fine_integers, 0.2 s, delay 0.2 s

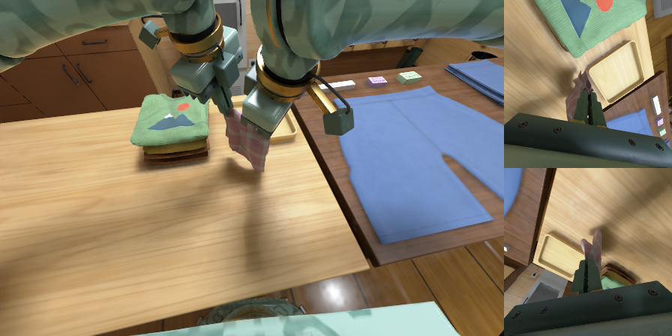R 461 -54 174, 34 6 -94, -76 61 -23, 3. L 526 19 177, 21 -15 -97, 76 -60 26, 4. Base. Head -5 55. Camera 207 -7 410, 57 -5 -82, -9 -100 0
46051,-5442,17378,-12564,25055,-1359,331,52648,1903,17671,26184,12619,1755,387,0,0,0,-871,9601

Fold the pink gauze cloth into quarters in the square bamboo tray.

49391,-7116,17586,-14792,23229,-1860,209,54481,1485,17891,24347,14770,2466,124,-2,-3,3,-878,9603
